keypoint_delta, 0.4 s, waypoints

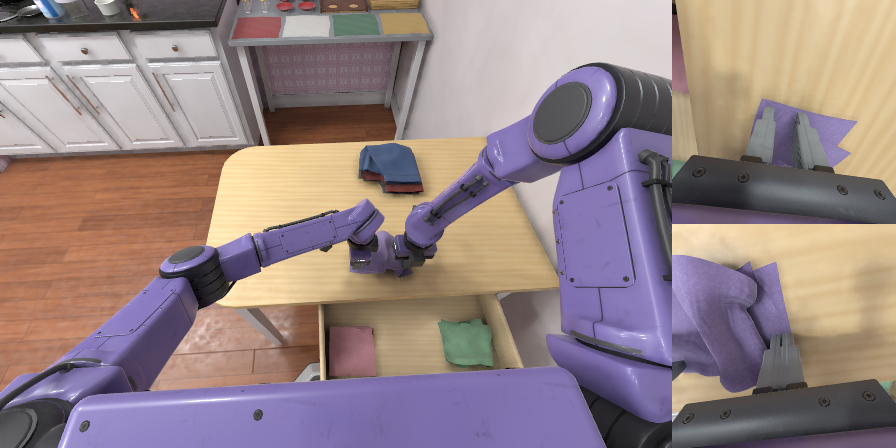R 193 708 315, 0 100 0, 100 0 4, 1. L 57 708 323, 0 100 0, -5 0 100, 24. Base. Head -3 58. Camera 1523, 0 85 53, 100 0 0

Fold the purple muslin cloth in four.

R500501500492500500508500501 L500501500500500496500500505
